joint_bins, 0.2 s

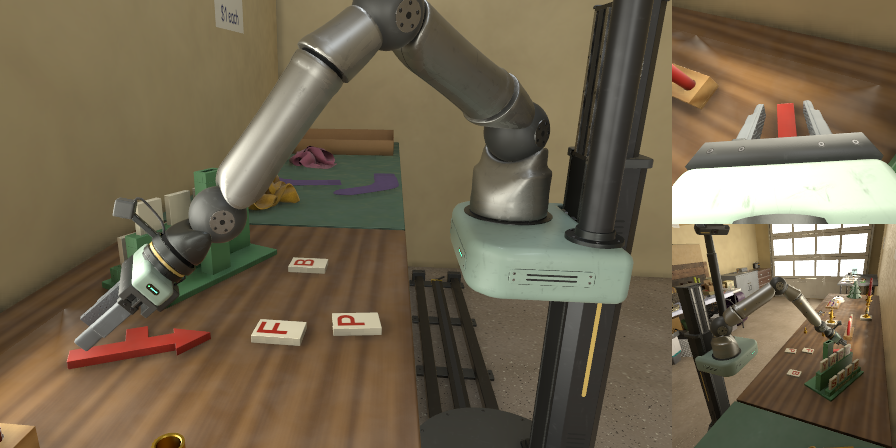R joints -44 56 -11 88 14 -14 1, 660 424 49, 70 35 -62, 44 -90 0, 55. Torso joints 457. Base. Camera 275 971 374, 10 -95 -30, -99 -11 0

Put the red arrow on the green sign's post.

131 133 132 126 125 124 128 99 128 128 128 128
